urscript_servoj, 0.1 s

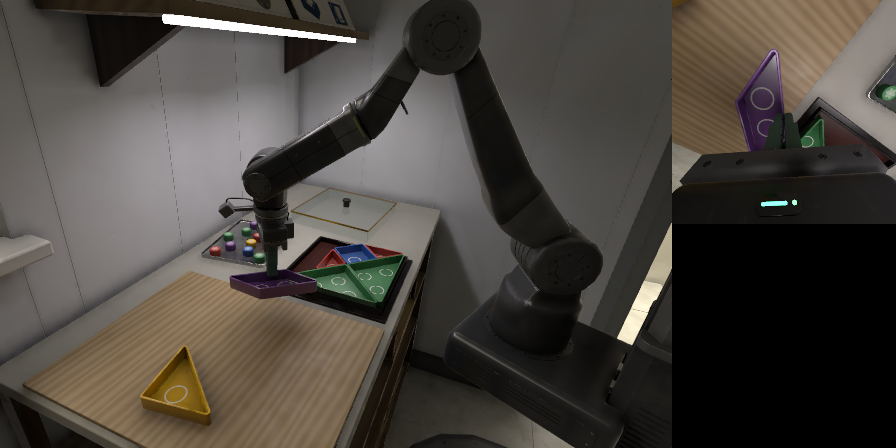R joints -42 44 79 0 56 -22, 505 309 104, 0 0 -100, 89 -45 0, 3. Torso joints 469. Base. Camera -76 727 548, 63 -66 -42, -71 -71 6
servoj([-0.7248, 0.7763, 1.3847, 0.0054, 0.9797, -0.3792])
rq_move(248)
set_torso([0.469])
set_base([0.000, 0.000, 0.0000])

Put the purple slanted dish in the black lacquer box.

servoj([-0.6131, 0.7740, 1.3839, 0.0044, 0.9812, -0.7918])
rq_move(255)
set_base([0.000, 0.000, 0.0001])
